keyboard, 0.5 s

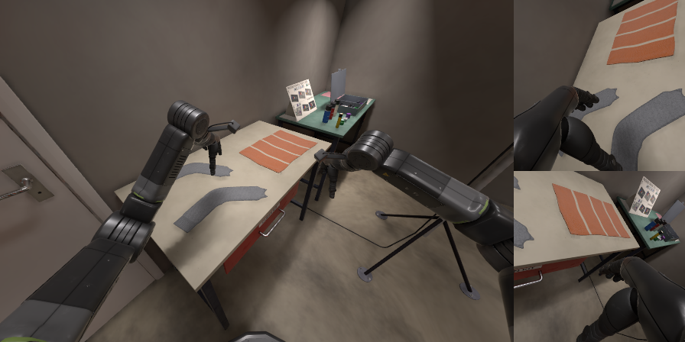R 242 401 440, 0 100 0, -2 0 100, 96, tips 15 -12 123, 21 106 124, 4 106 125, -13 107 122, -28 104 102. L -144 352 494, 0 100 0, 2 0 -100, 96, tips 15 12 123, 21 -106 124, 4 -106 125, -13 -107 122, -28 -104 102. Base. Camera 713, 0 62 78, 100 0 0

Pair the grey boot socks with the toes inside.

R> d3 f2 w2 L> d3 f1 w3 B 94 -63 6.7
